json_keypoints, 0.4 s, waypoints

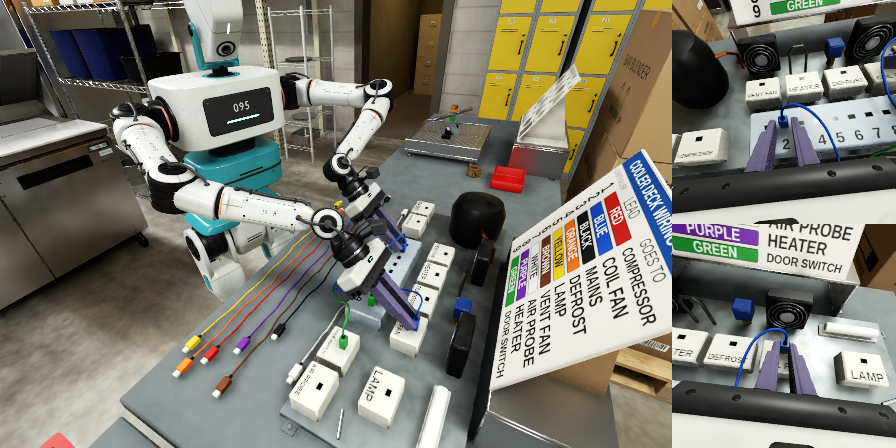R 758 -47 74, 69 20 -70, 28 -96 -1, 15. L 591 143 74, 67 20 -72, 29 -96 0, 25. Base. Camera 971 -449 599, -60 58 -55, 71 71 -3
{"right": {"points": [675.0, -71.5, 157.6, 752.7, -30.4, 74.1, 762.4, -63.7, 73.9]}, "left": {"points": [510.9, 118.8, 160.6, 597.3, 121.8, 74.4, 584.3, 164.6, 74.5]}, "base": [0.0, 0.0, 0.000]}

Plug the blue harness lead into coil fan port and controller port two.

{"right": {"points": [658.1, -76.1, 176.2, 732.5, -28.8, 91.1, 746.9, -76.4, 91.7]}, "left": {"points": [495.8, 115.0, 179.7, 579.7, 120.8, 92.1, 569.2, 157.1, 92.6]}, "base": [-0.1, 0.0, 0.000]}
